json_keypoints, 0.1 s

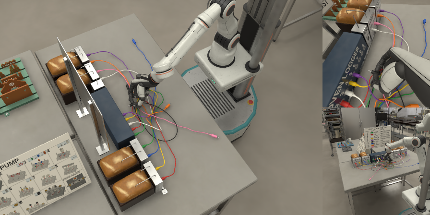R 721 104 49, 53 37 -76, 0 -90 -44, 0, tips 25 52 155, 27 78 156, 9 64 89, -15 61 79, -31 60 72. Base. Camera 1110 931 1583, -29 -42 -86, -86 51 4
{"arm": {"points": [657.8, 58.8, 140.4, 720.9, 112.6, 53.1, 720.9, 94.6, 44.3], "thumb": [25.3, 51.8, 154.8], "index": [26.5, 78.4, 156.3], "middle": [9.1, 64.0, 88.6], "ring": [-14.7, 61.3, 79.2], "little": [-31.3, 59.5, 71.9]}, "base": [0.0, 0.0, 0.000]}

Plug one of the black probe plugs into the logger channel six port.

{"arm": {"points": [679.2, 56.2, 144.7, 735.2, 111.4, 53.5, 735.2, 93.1, 44.7], "thumb": [25.5, 58.4, 151.7], "index": [27.7, 71.5, 152.4], "middle": [9.1, 63.3, 89.3], "ring": [-15.0, 61.8, 78.9], "little": [-30.6, 59.2, 72.3]}, "base": [-0.1, 0.0, 0.000]}
